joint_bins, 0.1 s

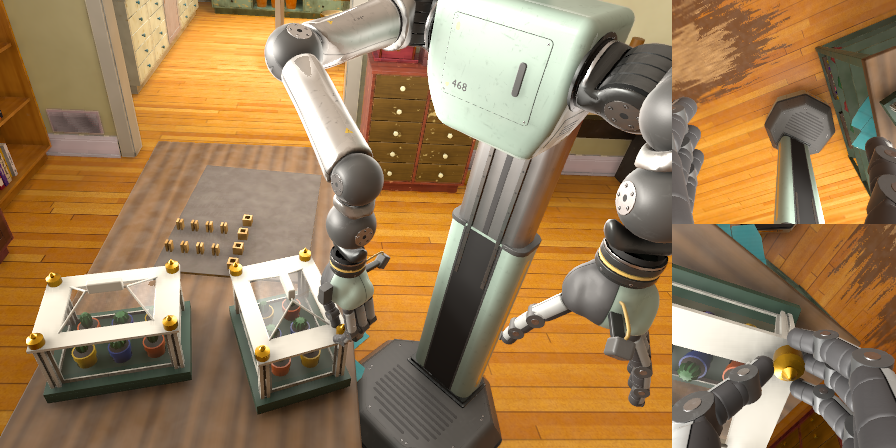R joints 89 1 -109 80 -70 3 77, 509 51 168, 0 2 -100, -4 100 2, 20, tips 0 -16 144, 23 12 145, 0 22 148, -23 11 145. L joints 144 60 -140 116 -79 21 -110, 448 384 377, -1 0 -100, 40 -92 0, 126, tips 0 76 145, 23 -74 147, 0 -74 147, -23 -74 147. Torso joints 927. Base. Camera 931 440 847, -56 -56 -61, -74 67 6

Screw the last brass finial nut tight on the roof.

130 128 128 130 128 129 172 10 128 127 128 128 128 128 128 128 128 128 128 128 130 127 129 127 126 130 128 255 128 128 128 128 128 128 128 128 128 128 128 128 124 128 128 128
